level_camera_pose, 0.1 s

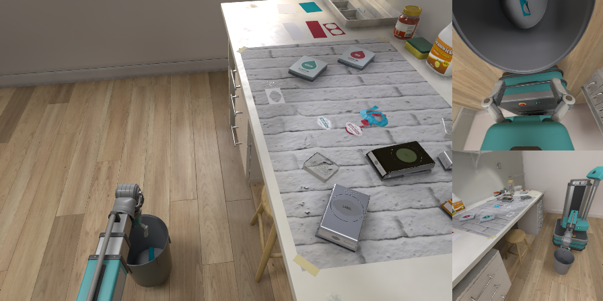R -365 1103 625, -2 95 -31, 100 0 -5, 70. Camera 1447, -1 72 70, 100 2 0
R409776406498595469600500495070

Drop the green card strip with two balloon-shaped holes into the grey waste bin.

R409774406498595469600500495070
